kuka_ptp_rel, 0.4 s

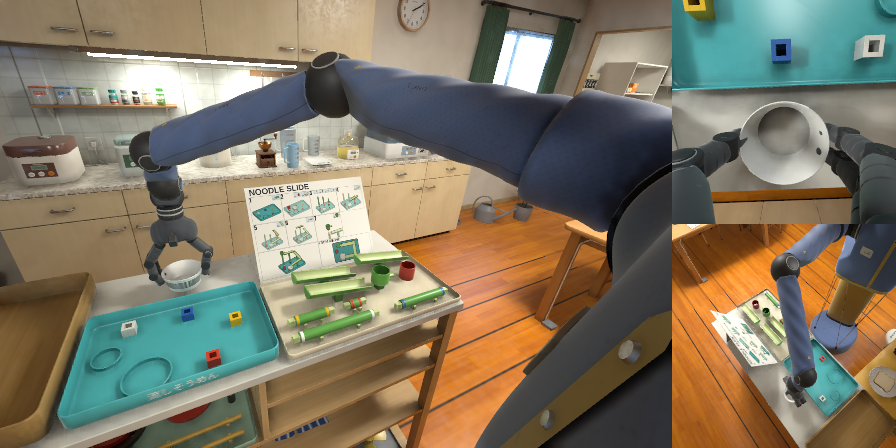R joints 100 9 -124 63 -64 22 83, 964 -48 71, 1 0 -100, 45 89 1, 91, tips 0 -58 176, 15 55 178, -15 55 178. Torso joints 748. Base. Camera 173 191 595, 60 -67 -44, -73 -69 5

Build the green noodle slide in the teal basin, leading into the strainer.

PTP_REL {A1 3.30, A2 0.82, A3 3.31, A4 13.41, A5 -0.57, A6 -3.88, A7 1.82}
GRIP(76.1)
SET_thumb({thumb_x 0.0, thumb_y -1.2, thumb_z 0.7})
